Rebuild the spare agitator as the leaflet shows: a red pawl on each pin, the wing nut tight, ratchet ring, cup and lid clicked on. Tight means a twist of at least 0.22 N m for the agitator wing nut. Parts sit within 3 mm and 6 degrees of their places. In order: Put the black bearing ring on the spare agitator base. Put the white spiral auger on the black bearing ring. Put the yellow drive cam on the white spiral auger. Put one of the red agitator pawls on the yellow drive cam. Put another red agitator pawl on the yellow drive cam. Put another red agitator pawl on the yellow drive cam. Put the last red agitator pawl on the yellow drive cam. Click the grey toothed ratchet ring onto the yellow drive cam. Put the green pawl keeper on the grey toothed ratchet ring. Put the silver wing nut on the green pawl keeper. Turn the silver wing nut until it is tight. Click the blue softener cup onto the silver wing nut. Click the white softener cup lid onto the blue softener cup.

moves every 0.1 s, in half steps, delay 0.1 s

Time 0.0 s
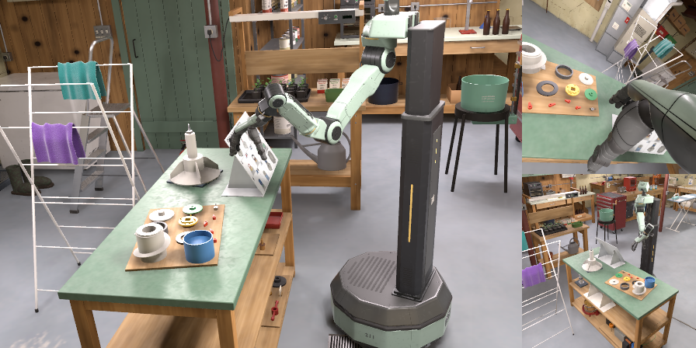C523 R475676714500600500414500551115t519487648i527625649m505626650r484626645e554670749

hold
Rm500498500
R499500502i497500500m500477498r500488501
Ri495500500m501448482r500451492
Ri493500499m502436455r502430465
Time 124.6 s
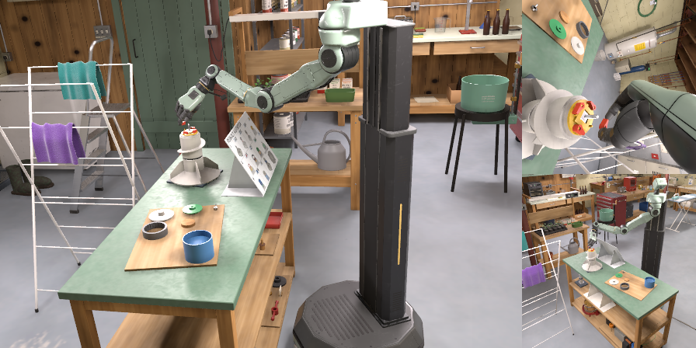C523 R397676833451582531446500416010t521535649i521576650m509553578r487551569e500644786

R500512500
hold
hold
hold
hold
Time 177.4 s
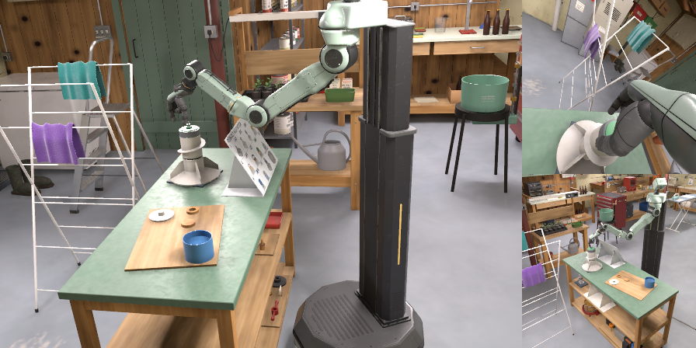C523 R394669807500600500425500567040t519516649i520597650m508553589r487548580e489652759

R469530384500482500500t500488500i500511500
R473530382500482500500t500488500i500511500
R479530381498482499500t500489500i500511500
R485530381497482500500t500489500i500511500
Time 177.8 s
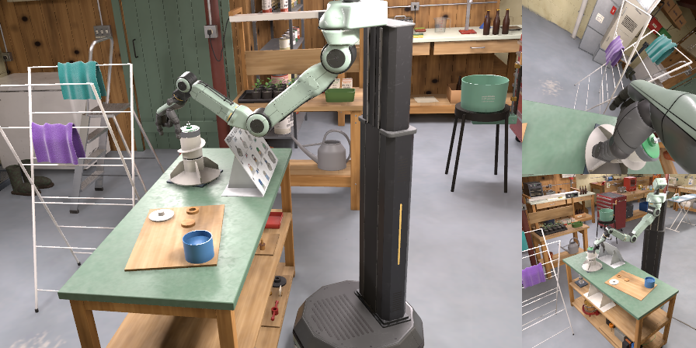C523 R387675781501600501417500556061t519501649i519611650m508553589r487548580e488657747

R489530379499482502500t500489500i500510499
R493530380500482500500t500489499i500509498
R499528379500482500500i500506499
R504530379498482499500i500504499
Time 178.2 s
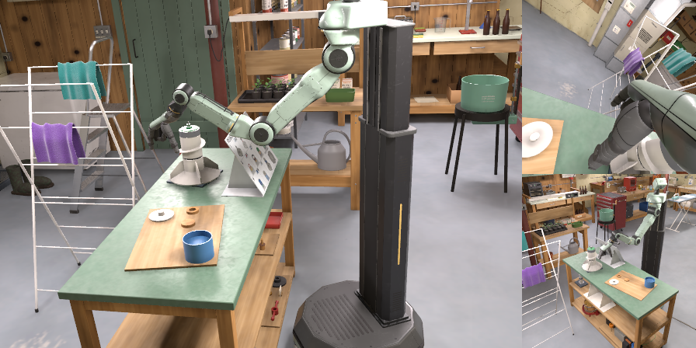C523 R385682754500600501410500544081t519488648i519624649m508553589r487548580e491663735

R509528380497482500500
R513528381497482500500
R519528380500482500500
R523528381500482500500
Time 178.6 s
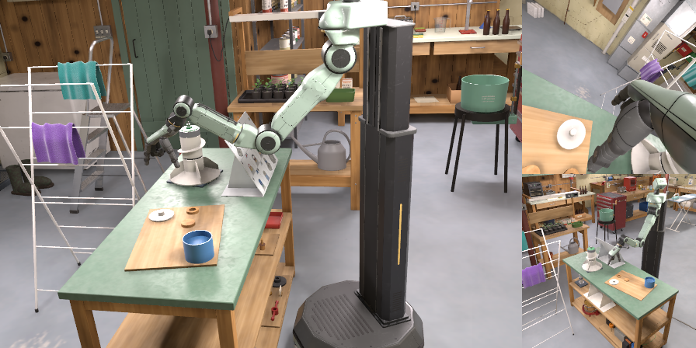C523 R388688727500600501405500531083t519487647i519625648m508553589r487548580e496668724

R529528381498482499500
R533528385498480499500
R539528387498480499500
R543526388497480500500
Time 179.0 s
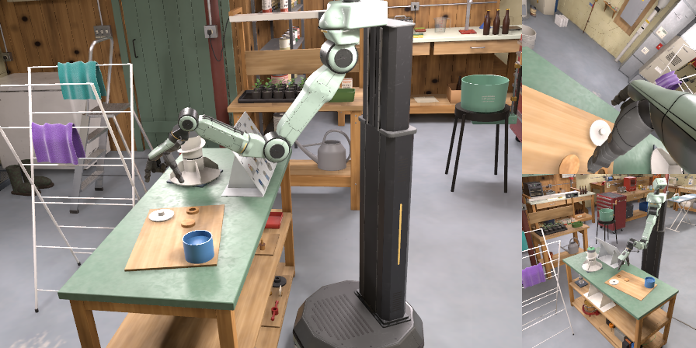C523 R395694701500600501401500517083t519487647i519625648m508553589r487548580e503672715

R549526387499482502500
R554526391500482500500
R558526395498480499500
R561526398498480499500
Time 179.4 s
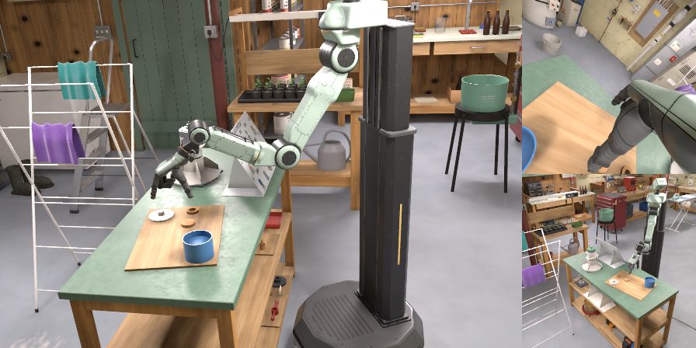C523 R407700677500600501400500502083t519487647i519625648m508553589r487548580e511677708

R562524406498480499500
R562522416498482499500
R558520426498484499500
R554520435498486499500
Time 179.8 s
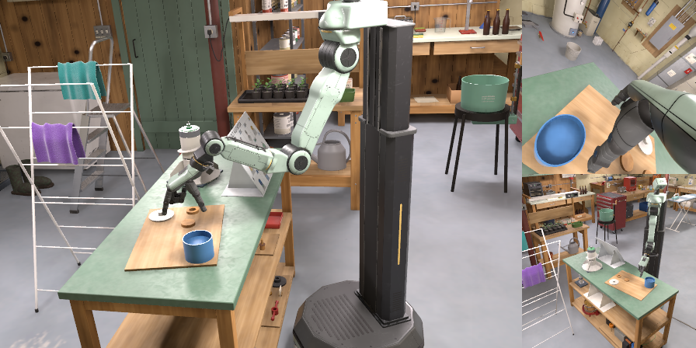C523 R420705658500600501401500489083t519487647i519625648m508553589r487548580e520681703

R545526449498488499500
R535534461500492500500
R521538478500494500500
R510538490
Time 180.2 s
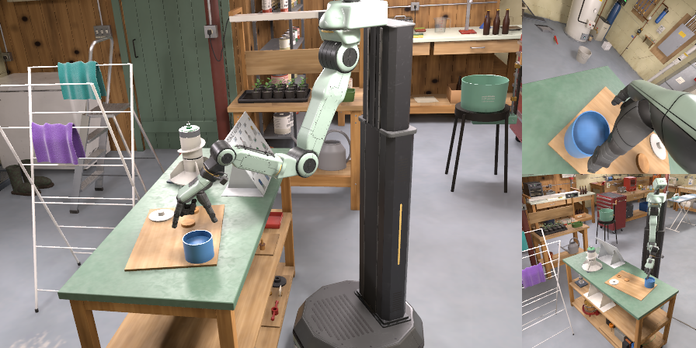C523 R428712649500600501402500482083t519487647i519625648m508553589r487548580e525683702

R503532497
R500524500
R502514501
hold
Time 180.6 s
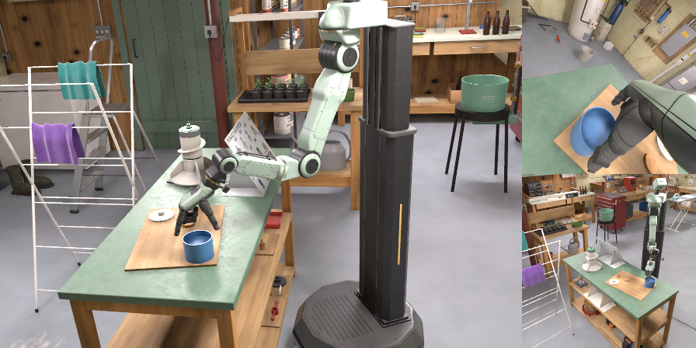C523 R428718648500600501402500481083t519487647i519625648m508553589r487548580e527684703

R500500500
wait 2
Ri501500500m499500501
Ri503500500m499501511
Ri507501501m498513536
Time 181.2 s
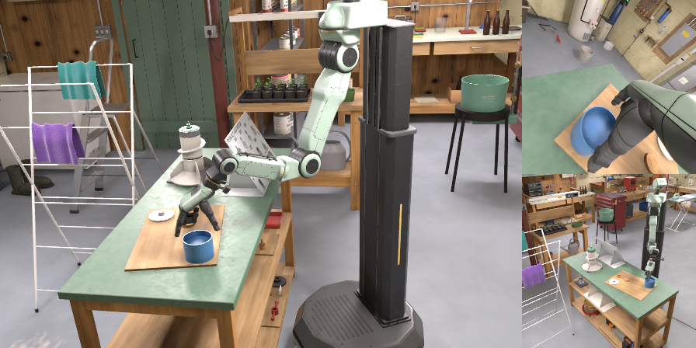C523 R428718648500600501402500481082t519487647i520625648m508553590r487548580e527684703

Ri508501501m499547555
Ri508500501m501561547
Rm502557522
Rm502529502
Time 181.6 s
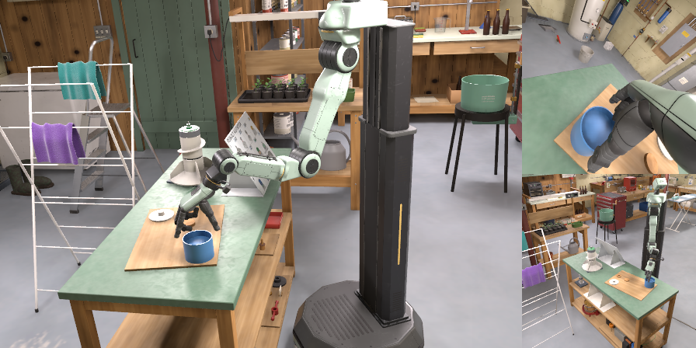C523 R428718648500600501402500481108t519487647i529625649m507604650r487548580e527684703

Rm501514499
hold
hold
hold
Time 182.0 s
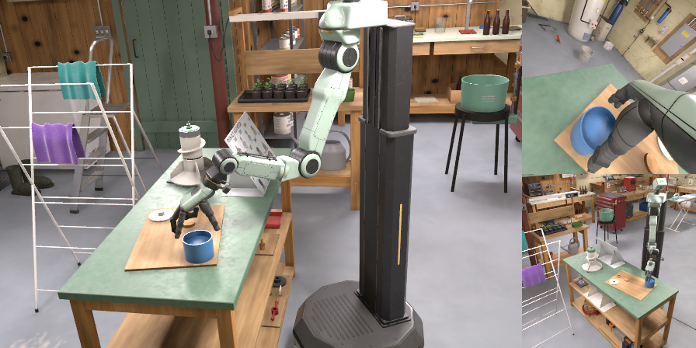C523 R428718648500600500402500481115t519487647i531625649m508625650r487548580e527684703

R500510500
R500520500
R501526498498500499500
R501526498t500505501i500498500m500499500
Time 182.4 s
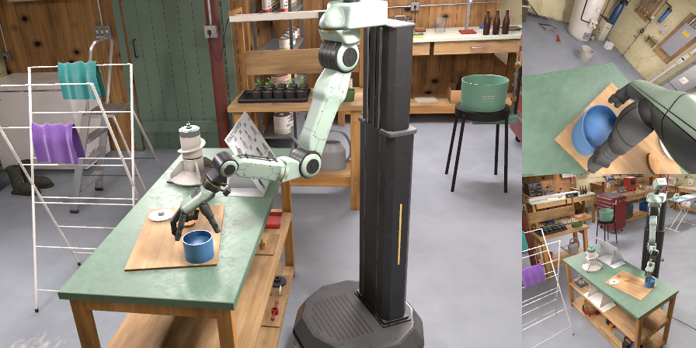C523 R428721648501600500402501481115t519487647i531625649m508625650r487548580e527684703

R500524500i500495501m500495500
R500518500
R500512500t500504501m500499500
R500508500t500500501m500499500
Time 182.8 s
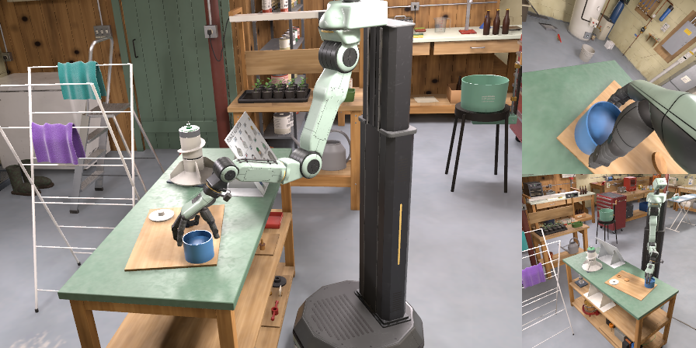C523 R428726648501600500402501481109t519492649i531620650m508621650r487548580e528684704

hold
hold
Rt500501500i500499500m500499500
Rt500505500i500496500m500495500
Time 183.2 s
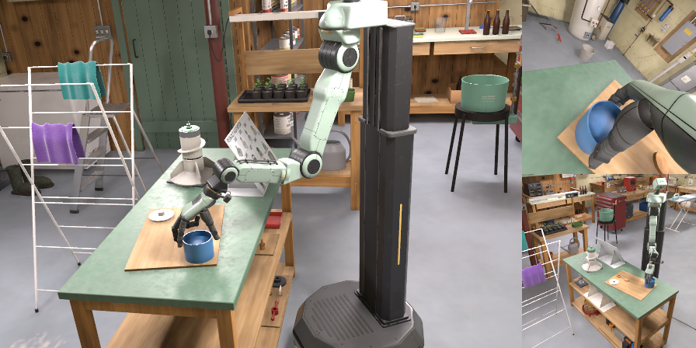C523 R428726648501600500402501481109t519492649i531620650m508620650r487548580e528684704

Rt500508500i500493500m500492500
Rt500502500i500491500m500490500
Rt500503502i500498501m500497500
Rt500522505i499492502m500490500r500500497
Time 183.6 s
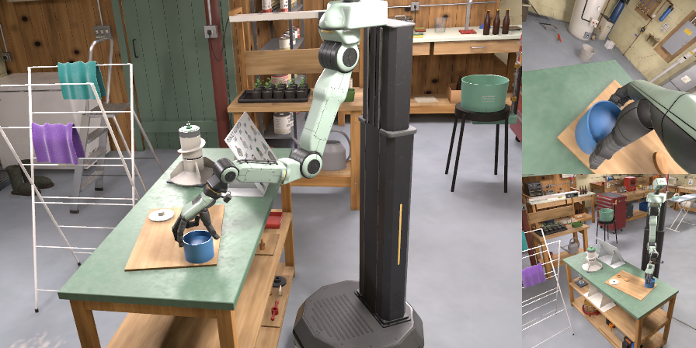C523 R428726648501600500402501481105t519491648i531615650m508615650r487548580e528684704

Rt501541504i499484502m499484499r500500496
Rt501544502i499479502m499479499
Rt502542501i499476501m500477498r500500497
Rm500476498r500500497
Rr500500497
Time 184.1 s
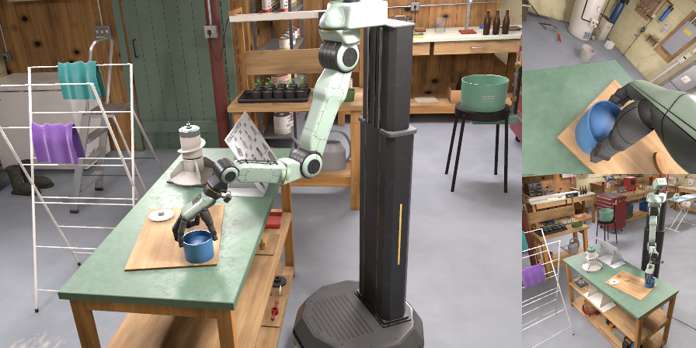C523 R428726648501600500402501481098t519499650i531615651m508615650r487549575e528684704

Rr500501497
Rr500501497
hold
Rr500501497
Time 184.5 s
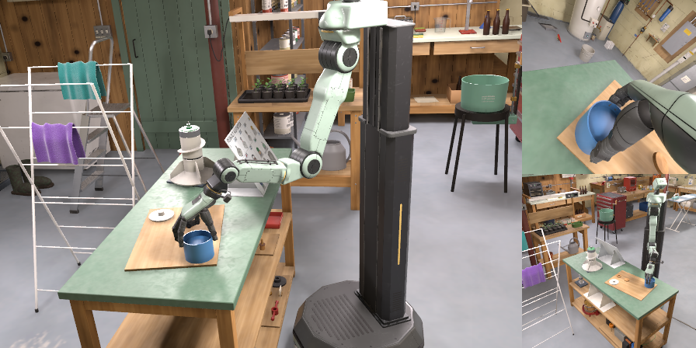C523 R428726648500600500402500481097t519498650i531615651m508615650r487549571e528684704

R500498500
R500484500
R497466503i498477501r500502498
R488444511500502500500
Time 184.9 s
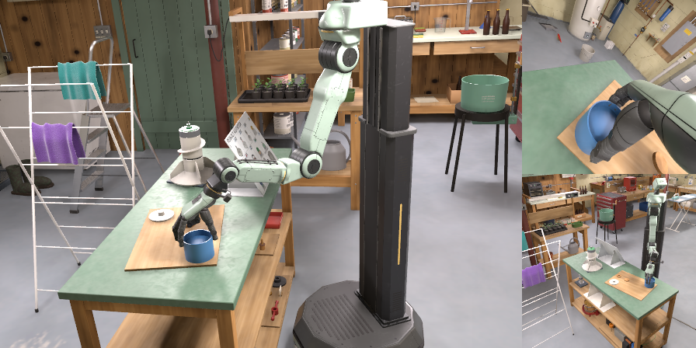C523 R428724648501600500402500481097t519498650i531615651m508615650r487550568e528684704

R475430524500504500500
R451436550500506497500
R430452575500508497500
R423460590500510497500
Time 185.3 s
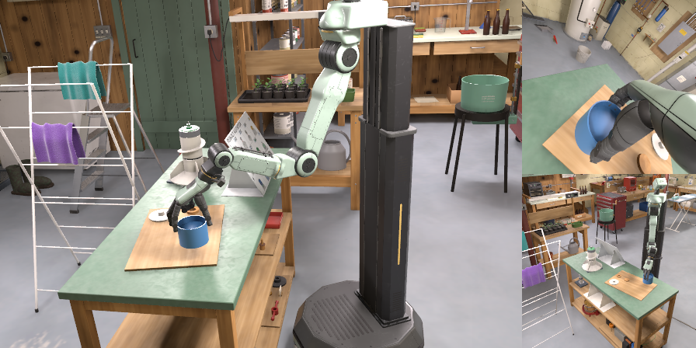C523 R420711656501600499401501485097t519498650i531615651m508615650r487552567e519681704

R425462594500510497500
R431462596501510498500
R437462598500510500500
R441460602500510500500
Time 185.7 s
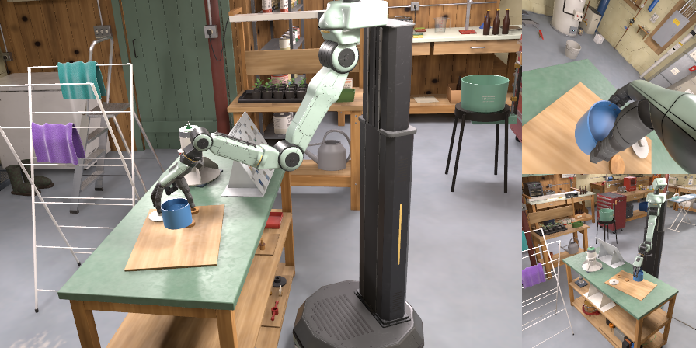C523 R405702677503600499400503492097t519498650i531615651m508615650r487552567e508675710

R446460606500510500500
R450460607500508500500
R455460608500508500500t501540501
R461458610500508500500
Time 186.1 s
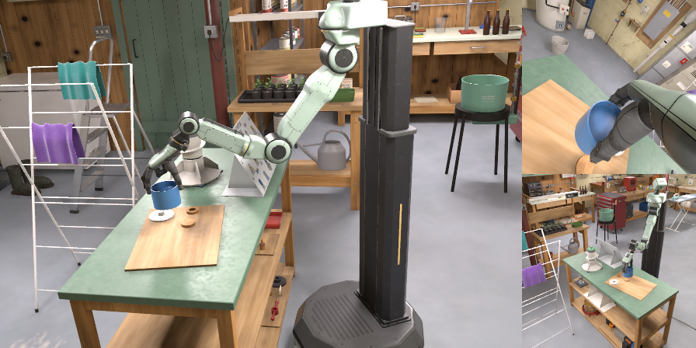C523 R393694701504600498400504499097t519498650i531615651m508615650r487552567e498669719

R467458613500508500500
R471458614500508500500
R475458615502508501500
R481458614502508501500
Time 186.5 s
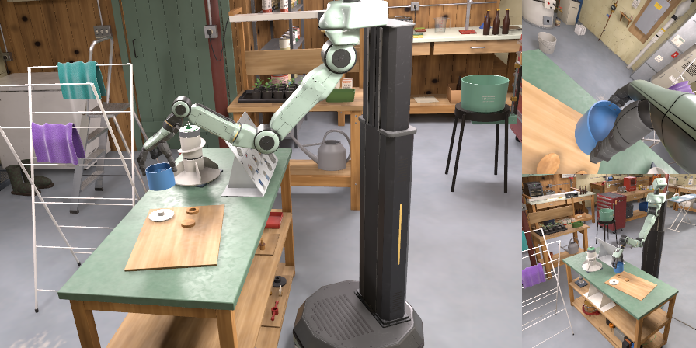C523 R386685726504600497400504505097t519498650i531615651m508615650r487552567e491663730

R488456615502508501500
R492454616502508501500
R495456616500508500500
R501456615500506500500
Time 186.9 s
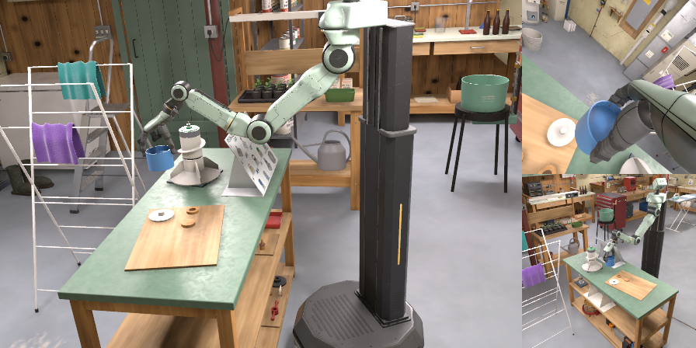C523 R384675752503600498401503511097t519498650i531615651m508615650r487552567e486657742

R505456616502506501500
R511456615502506501500
R516456612500506503500
R522454614503508503500
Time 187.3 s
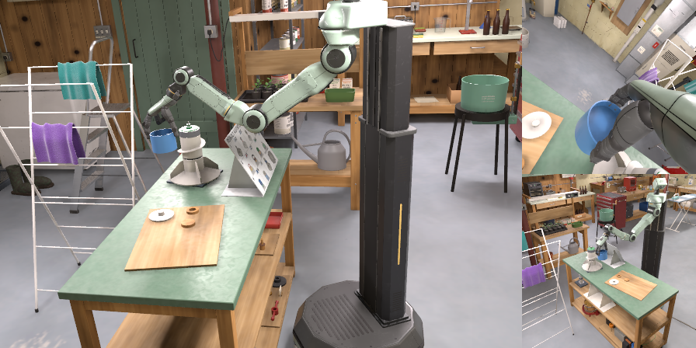C523 R385666777503600498401503515097t519498650i531615651m508615650r487552567e485650756

R525454614502508501500
R529454610502506501500
R534456606502506501500
R535458599502506501500
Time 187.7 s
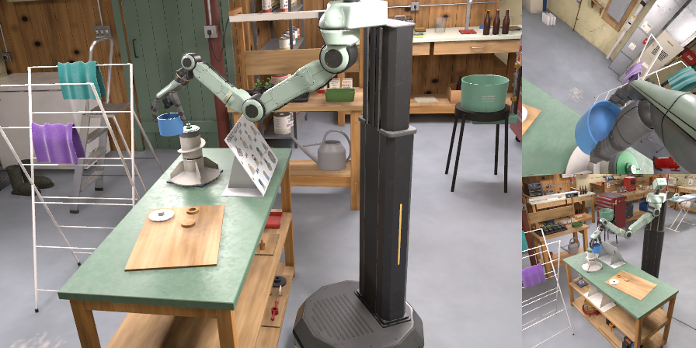C523 R391656802501600498402501520097t519498650i531615651m508615650r487552567e486643769

R536460592502504501500
R535466581502504501500
R534474572502504501500
R530494558502504501500
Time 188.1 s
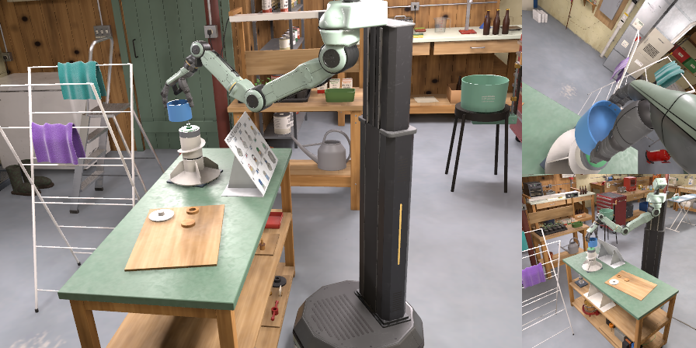C523 R399648822500600499403500524097t519498650i531615651m508615650r487552567e489637780

R524514546
R515530528503502500500
R505536512t500539501
R503532503
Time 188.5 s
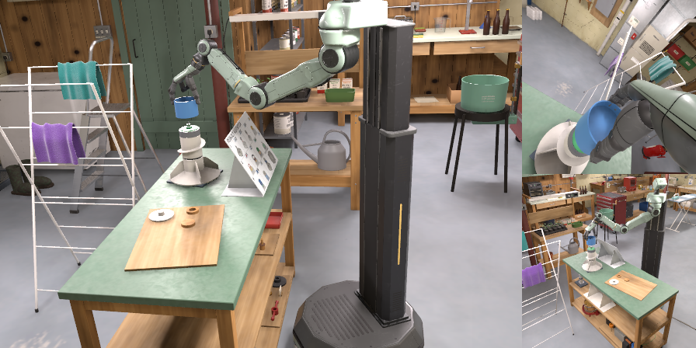C523 R404652831500600500403500525097t519498650i531615651m508615650r487552567e493640782

R501522498
R500512500
R500502500
hold
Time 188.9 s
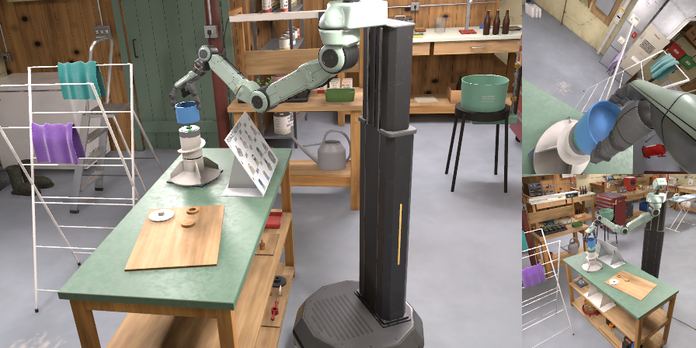C523 R404656831500600500403500525097t519498650i531615651m508615650r487552567e493642781

hold
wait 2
R500508497499500502500
R500520497
R500528497
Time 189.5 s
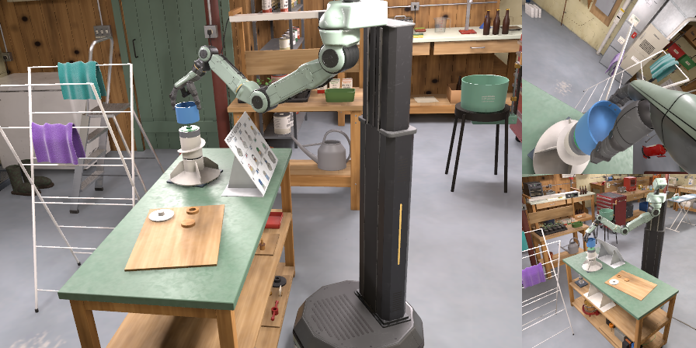C523 R404657830499600500403499525097t519498650i531615651m508615650r487552567e494643781

R498528496
R500528497
R500526500
R500522500t502538501i498476501
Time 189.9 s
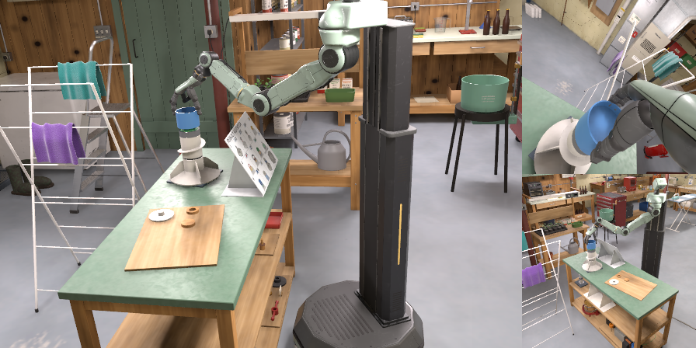C523 R404664830499600500403499525097t519498650i531615651m508615650r487552567e495646780

R500518500
R501514498
R501512498
R500512500
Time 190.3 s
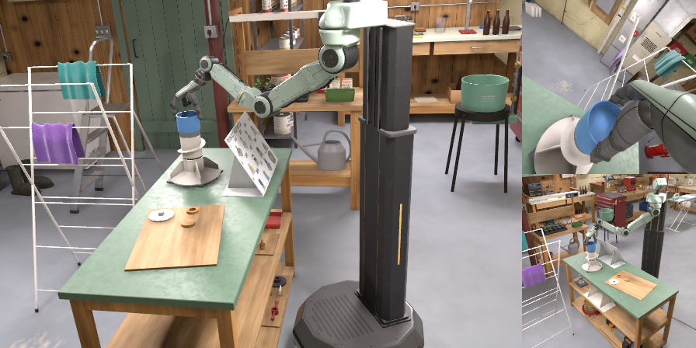C523 R404668830499600500403499525097t519498650i530614651m508615650r487552567e496647779

R500514500
R501520498
R500524500
R500530500
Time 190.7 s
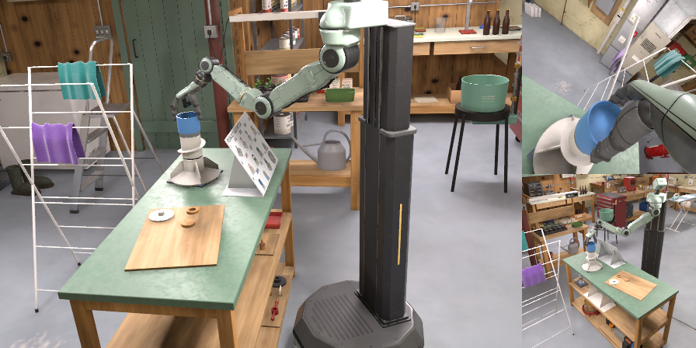C523 R404668830498600500403498525097t519498650i530614651m508614650r487552567e496648779

R500534500
R500536500t502543500i499479501m500478498
R501536498
hold
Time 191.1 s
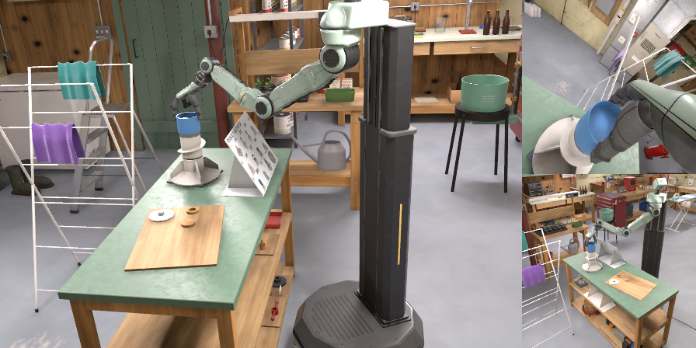C523 R404669830498600501403498525096t519499650i530614650m508614650r487552567e496648779

hold
R498524499
R498510499
R498502499
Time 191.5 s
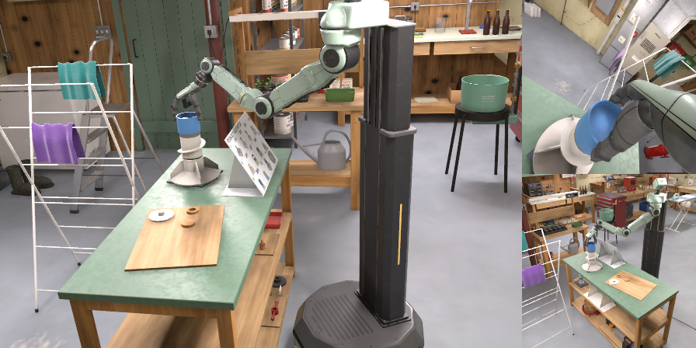C523 R404669830498600500403498525096t519500650i530615650m508615650r487552567e496648779

R500498500
R501494498
hold
R500494500
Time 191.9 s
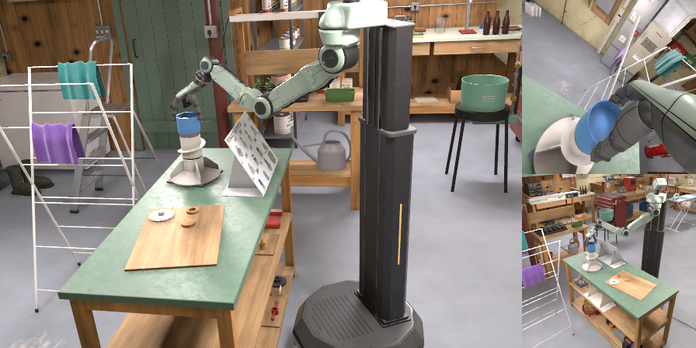C523 R404668830499600500403499525096t519500650i531615650m508615650r487552567e496648779

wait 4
R501496498
R501498498t501531501i499483501m500483499
Rt500510501i500494501m500494500
Rt500499500i500501500m500501500
hold
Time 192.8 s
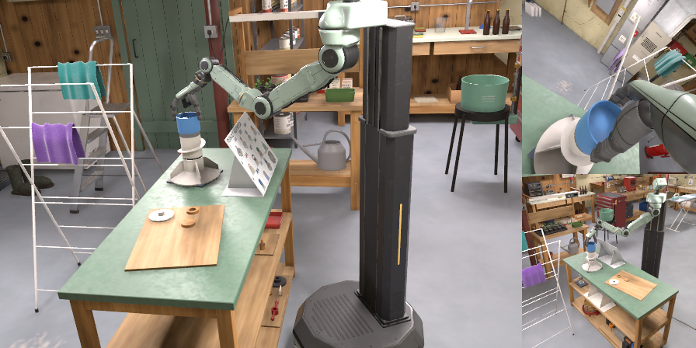C523 R403668830499600500403499525099t519498650i531616650m508616650r487552567e496648779

Ri500501500m500501500
Rt500501500
R500500500t500499500i500502500m500502500
Ri500502500m500502500
hold
Rt501501500
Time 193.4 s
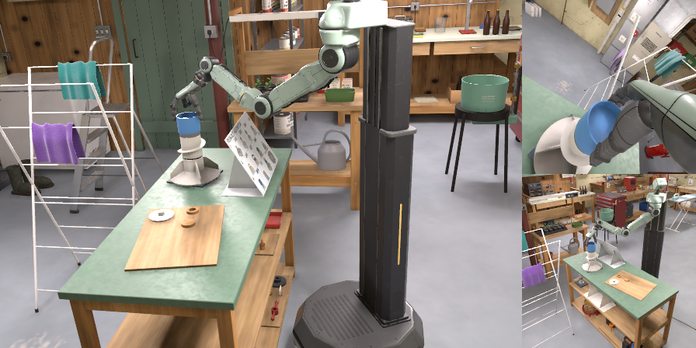C523 R404668830499600500403499525106t519494649i531620650m508619650r487552567e496647779

R500498500t501502500
R498482499
R497462495t501498499i500499500m500498500r500496513
R484456476500498500500t500501499i500495500m500494500
R471470453498496499500t500497499i500492500m500491500
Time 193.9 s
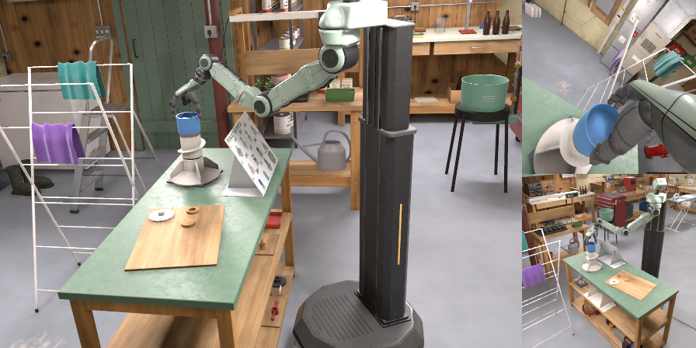C523 R403663829499600500403499525105t520495649i531619650m508618650r487549574e494645779

R458506429498496499500t500498500i500490500m500490500
R451544415498494499500i500490500m500489500
R452564408498494499500i500490500m500489500
R456562406499494502500i500490500m500489500
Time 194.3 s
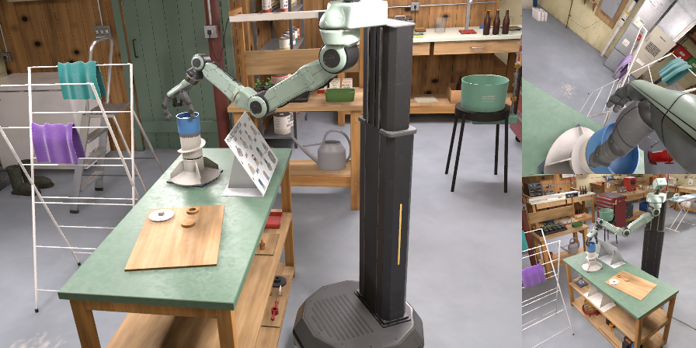C523 R393667813500600499402500521094t519493649i531606650m508605650r487548580e490647770

R461562403499494502500i500489500m500489500
R467562402500494500500i500489500m500489500
R469562402500492500500i500489500m500489500
R474562400500492500500i500493500m500495500
